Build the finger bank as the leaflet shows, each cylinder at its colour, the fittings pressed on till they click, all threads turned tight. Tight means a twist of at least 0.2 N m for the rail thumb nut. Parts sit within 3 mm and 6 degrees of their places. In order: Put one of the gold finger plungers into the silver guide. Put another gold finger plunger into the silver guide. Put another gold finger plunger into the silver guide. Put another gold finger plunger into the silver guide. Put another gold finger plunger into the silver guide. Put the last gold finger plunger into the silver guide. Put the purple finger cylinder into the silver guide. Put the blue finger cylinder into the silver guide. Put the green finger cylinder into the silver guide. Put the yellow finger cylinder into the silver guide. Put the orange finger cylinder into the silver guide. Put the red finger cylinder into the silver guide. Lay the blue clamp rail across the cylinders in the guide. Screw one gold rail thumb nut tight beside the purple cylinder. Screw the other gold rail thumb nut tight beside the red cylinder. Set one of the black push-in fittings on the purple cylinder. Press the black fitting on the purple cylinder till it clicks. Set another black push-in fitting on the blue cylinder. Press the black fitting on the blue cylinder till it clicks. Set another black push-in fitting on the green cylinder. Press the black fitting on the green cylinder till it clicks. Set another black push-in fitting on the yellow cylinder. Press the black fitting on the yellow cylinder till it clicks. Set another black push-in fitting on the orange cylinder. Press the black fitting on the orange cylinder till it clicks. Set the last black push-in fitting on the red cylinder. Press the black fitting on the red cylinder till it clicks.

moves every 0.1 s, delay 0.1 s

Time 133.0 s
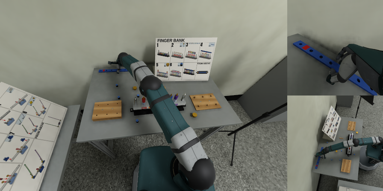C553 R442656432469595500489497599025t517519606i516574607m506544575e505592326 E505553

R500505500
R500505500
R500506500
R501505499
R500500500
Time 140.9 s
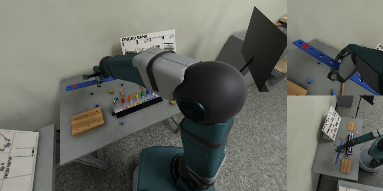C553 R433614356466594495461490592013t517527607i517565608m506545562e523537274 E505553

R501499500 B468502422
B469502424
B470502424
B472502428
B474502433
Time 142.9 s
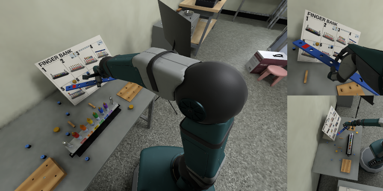C553 R432614355465594495461490592013t517527607i517565608m506545562e523537274 E505553

B564499499
B561499500
B554499501
B546500502
B535500502
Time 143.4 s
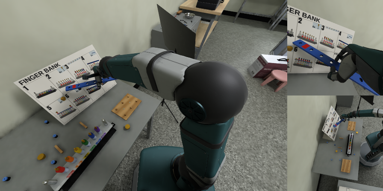C553 R432614355465594495461490592013t517527607i517565608m506545562e523537274 E505553

B523500501
B510500500
hold
hold
hold
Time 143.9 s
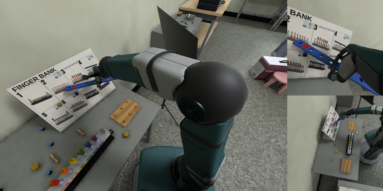C553 R432614355465594495461490592013t517527607i517565608m506545562e523537274 E505553

hold
B500500500 E506501
E525502
E555505
E589508
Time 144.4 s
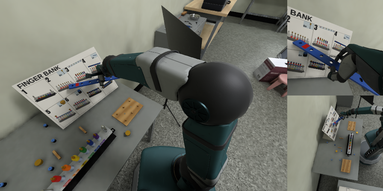C553 R444614361465594498469490595013t517527607i517565608m506545562e527537272 E509553

E619511
E639513
E648514
E646513
E632512
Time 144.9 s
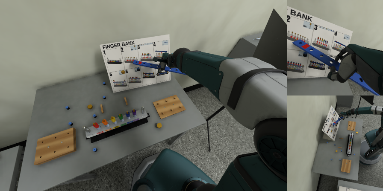C557 R542612365472594521538490592013t517527607i517565608m506545562e548535243 E550557

E607510
E572507
hold
hold
hold
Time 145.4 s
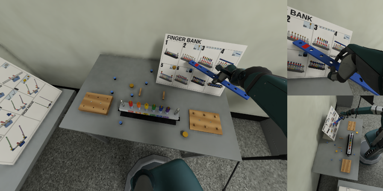C559 R591612338483594530570490571013t517527607i517565608m506545562e550534223 E572559

hold
hold
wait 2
R489496496500498500500
R477492491500496500500
R464492486500494499500
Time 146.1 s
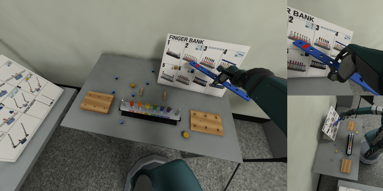C559 R587610336482594530568490572013t517527607i517565608m506545562e548533220 E572559

R455496484499491499500
R450500483499490499500
R449501482499490500500
R448501482499490500500
R447502482499489500500t499510494
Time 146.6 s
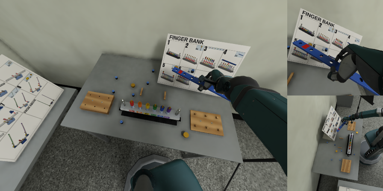C559 R562610326479594526555490583013t517527607i517565608m506545562e542530208 E572559

R447503482500488499500
R447503482500488499500
R446503482499487500500
R446503483499487500500
R447504483500487500500
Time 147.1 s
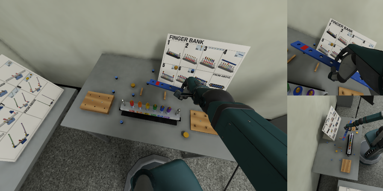C559 R536612316476595520535489593013t516527607i517565609m506545562e539529198 E572559

R447505482500486500500
R448507482500486499500
R452508484500487500500
R464509488499491500500
R477509493499495500500
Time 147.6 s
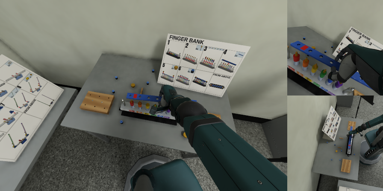C559 R513616308474595515514489598013t516527607i517566609m506545562e540529194 E572559

R488509496500497501500
R494507498
R498504499
hold
hold
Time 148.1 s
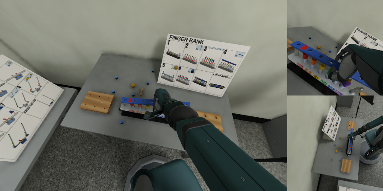C559 R510619307473595514512489599013t516527607i517566609m506545562e539529196 E572559

R500499500
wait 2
R500500500499501501500
hold
R500500500499501501500t501509495i502489495
R500500499500501501500
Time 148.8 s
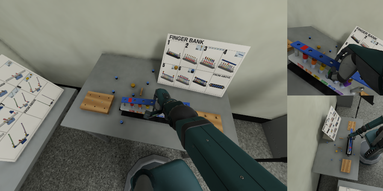C559 R510620307472595513513490599013t516527607i517565609m506545562e539529196 E572559

R500500499500501501500
R500500499500502501500
R500500500499502501500
R500500500499501501500
R500500499500501501500
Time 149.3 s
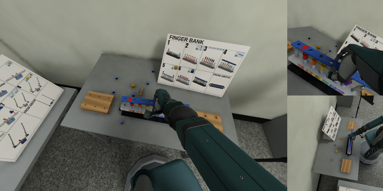C559 R509620307470595513516491598013t516527607i517565609m506545562e539529196 E572559

R500500499500501501500
R500500499499501501500
R500500500499501501500
R500500500500501501500
R501501499500501501500
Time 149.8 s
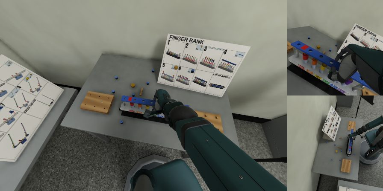C559 R509620307469594513518492598013t516527607i517565609m506545562e539529196 E572559

R501503499499501501500
R500504500
R500504500
R500504500
R500505500
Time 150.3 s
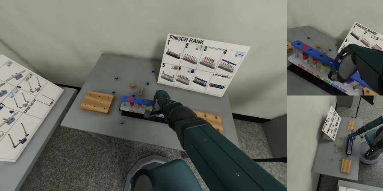C559 R509622307468594513519493598013t516527606i517566609m506545562e539529197 E572559

R500499500
hold
hold
hold
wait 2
R501495500
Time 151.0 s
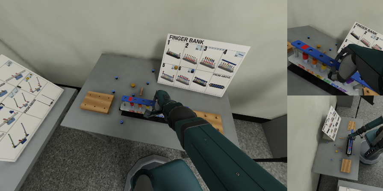C559 R509622306468594513519493598013t516527606i517566609m506545562e539529197 E572559

R501491499
R500491499
R500493500
hold
Rt502509496
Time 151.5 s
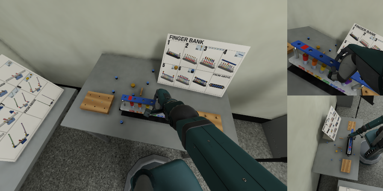C559 R509618306468594513519493598013t516527606i517566609m506545562e539529195 E572559

hold
hold
R500500500
R500502499501500500500
R501504499
